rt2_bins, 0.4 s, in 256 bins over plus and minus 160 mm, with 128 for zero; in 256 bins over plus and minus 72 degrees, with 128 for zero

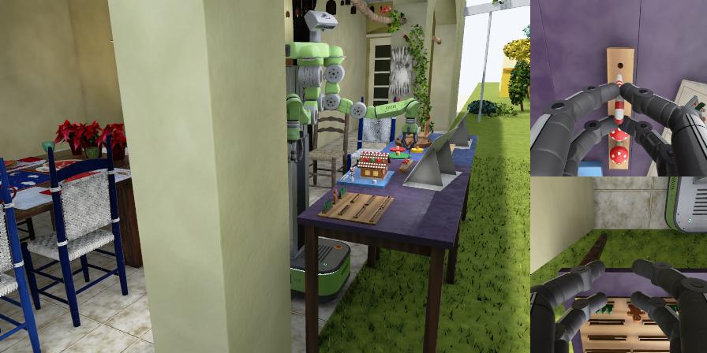R 145 -567 1014, 1 -1 -100, -1 100 -1, 25, tips 18 -20 147, 18 21 147, -18 20 147, -18 -20 146. L 526 300 921, 0 3 -100, 100 -3 0, 0, tips 19 8 146, 18 -7 147, -18 -7 146, -18 7 146. Base. Camera 890 -2220 1447, -46 84 -27, 88 47 -4

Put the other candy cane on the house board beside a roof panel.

0 128 128 128 128 128 128 206 128 128 128 128 128 128 128 128 128 128 128 128 97 61 133 127 128 129 255 128 125 127 128 131 127 128 131 126 128 125 127 128 128 128
